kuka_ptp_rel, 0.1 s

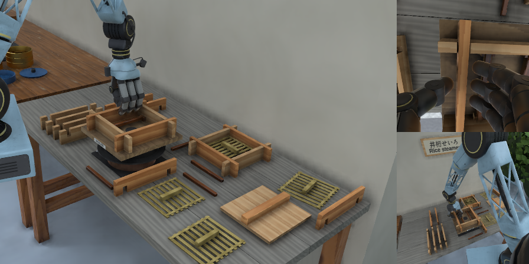R joints -30 28 5 119 -12 35 119, 533 287 171, 2 -8 -100, 26 -96 9, 26, tips 0 -27 176, 30 23 178, 0 22 178, -30 22 178. Torso joints 473. Base. Camera 79 -1117 847, 42 78 -46, 89 -44 6

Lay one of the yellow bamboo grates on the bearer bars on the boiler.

GRIP(28.8)
